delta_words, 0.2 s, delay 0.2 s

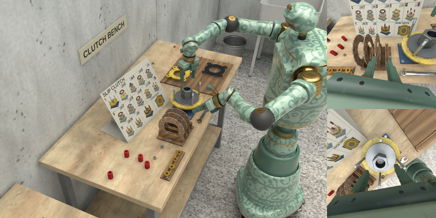R 130 1078 1593, -1 100 0, 81 1 58, 70. L 163 1122 1369, -75 62 25, 50 27 82, 30. Base. Camera 1273, 0 63 78, 100 1 0

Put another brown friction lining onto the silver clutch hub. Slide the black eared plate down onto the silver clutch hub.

R right 32 up 5 away 71 tipright 1 L left 16 up 5 near 18 tipaway 10 ccw 6 tipright 10 B500500500
